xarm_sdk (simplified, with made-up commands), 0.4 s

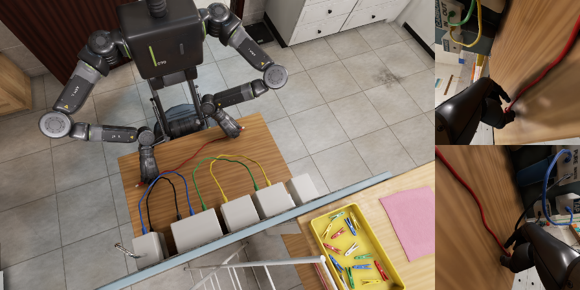R 436 -267 14, 12 -50 -86, 98 19 3, 8, tips 14 30 124, 15 62 126, 6 43 74, -9 40 66, -22 39 60. L 352 197 14, -5 51 -86, -99 -15 -2, 10, tips 14 -28 124, 15 -63 126, 7 -44 74, -10 -40 66, -21 -39 59. Base. Camera 777 -79 1048, -35 15 -93, 35 94 2
right.set_servo_cartesian([436.4, -266.6, 14.2, 178.2, 31.1, 100.0])
right.set_gripper_position(71)
right.move_thumb(13.6, 29.5, 124.3)
right.move_index(15.3, 61.9, 125.8)
right.move_middle(6.5, 43.3, 73.9)
right.move_ring(-9.5, 40.2, 65.9)
right.move_little(-21.6, 38.9, 59.8)
left.set_servo_cartesian([351.7, 197.1, 14.1, -178.4, 31.0, -80.8])
left.set_gripper_position(90)
left.move_thumb(14.0, -28.4, 124.0)
left.move_index(15.3, -63.4, 125.5)
left.move_middle(6.6, -43.9, 74.3)
left.move_ring(-9.9, -39.9, 66.1)
left.move_little(-21.0, -39.0, 59.5)
base.move(0.0, 0.0, 0.0)

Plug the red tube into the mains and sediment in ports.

right.set_servo_cartesian([436.7, -267.2, 12.3, 178.3, 31.0, 100.1])
right.set_gripper_position(0)
right.move_thumb(14.7, 35.8, 124.3)
right.move_index(16.5, 51.7, 125.2)
right.move_middle(5.7, 43.5, 74.4)
right.move_little(-21.5, 38.9, 59.9)
left.set_servo_cartesian([351.4, 198.3, 12.1, -178.5, 31.1, -80.9])
left.set_gripper_position(0)
left.move_thumb(15.5, -35.1, 124.6)
left.move_index(16.4, -54.8, 125.8)
left.move_middle(6.6, -44.0, 74.4)
left.move_ring(-10.1, -40.0, 65.4)
left.move_little(-21.2, -38.6, 59.0)
base.move(-0.1, 0.0, 0.0)
